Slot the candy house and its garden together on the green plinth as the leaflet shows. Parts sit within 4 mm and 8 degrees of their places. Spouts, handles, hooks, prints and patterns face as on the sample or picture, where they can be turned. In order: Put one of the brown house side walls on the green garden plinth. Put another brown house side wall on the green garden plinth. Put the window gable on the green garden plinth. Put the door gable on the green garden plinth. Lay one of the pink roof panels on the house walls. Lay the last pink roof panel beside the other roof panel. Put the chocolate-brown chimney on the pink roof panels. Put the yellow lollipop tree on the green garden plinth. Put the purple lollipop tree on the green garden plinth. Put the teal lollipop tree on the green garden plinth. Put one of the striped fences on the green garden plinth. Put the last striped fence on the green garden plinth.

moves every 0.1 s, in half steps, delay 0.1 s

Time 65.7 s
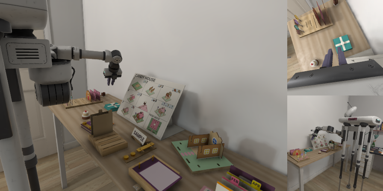C517 R438568544473585546586500550017e377515471

R417516570
R417518569502496501500
R417520569502494501500
R419522570500494500500e490528502
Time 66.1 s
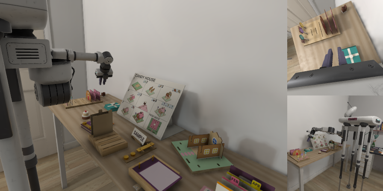C517 R420572559471585545584500554017e373519470

R419524570500494500500e496534507
R419528570502494501500
R423532567502496501500
R428534561500496500500
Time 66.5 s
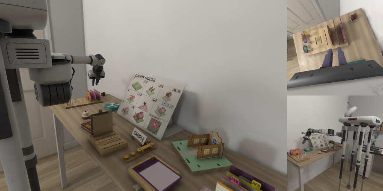C517 R402578574469585544582501557017e373526472

R438538554500494500500
R453542542502494501500
R471544528502496501500
R484534519
